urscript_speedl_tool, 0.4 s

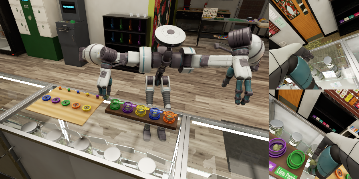R -164 575 816, 1 100 6, -32 6 -95, 12, tips 22 34 153, 24 77 154, 9 55 81. L 468 413 634, 0 100 0, -1 0 100, 119, tips 22 14 152, 30 -130 154, 6 -130 154. Base. Camera 678, 1 54 84, 100 -2 0

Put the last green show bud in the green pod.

speedl(in_tool([0.106, 0.003, 0.014, 0.01, -0.01, 0.01]), a=5) # right
rq_move(255) # right
set_thumb([0.000, 0.000, 0.000]) # right
set_index([0.000, 0.000, 0.000]) # right
set_middle([0.000, 0.000, 0.000]) # right
speedl(in_tool([0.000, 0.000, 0.000, 0.00, 0.00, 0.00]), a=5) # left
rq_move(0) # left
set_thumb([0.000, 0.000, 0.000]) # left
set_index([0.000, 0.000, 0.000]) # left
set_middle([0.000, 0.000, 0.000]) # left
set_base([0.000, 0.000, 0.000])
